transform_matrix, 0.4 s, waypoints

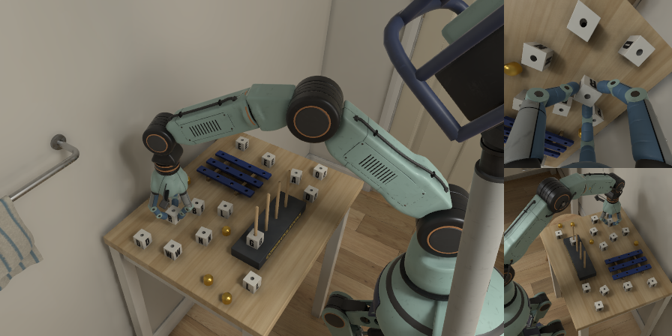R 586 116 61, 1 0 -100, 100 -6 1, 33, tips 0 -24 146, 22 11 147, -22 11 147. Base. Camera 100 727 880, 30 -69 -66, -91 -42 3
matrix: 0.062 0.998 0.007 0.586 0.998 -0.062 0.002 0.116 0.002 0.007 -1.000 0.061; gripper: 0.033; thumb: 0.000 -0.024 0.146; index: 0.022 0.011 0.147; middle: -0.022 0.011 0.147
base: 0.000 0.000 0.000

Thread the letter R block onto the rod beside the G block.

matrix: 0.066 0.998 0.005 0.516 0.998 -0.066 -0.002 0.095 -0.001 0.005 -1.000 0.129; gripper: 0.018; thumb: 0.000 -0.022 0.146; index: 0.017 0.009 0.145; middle: -0.017 0.010 0.145
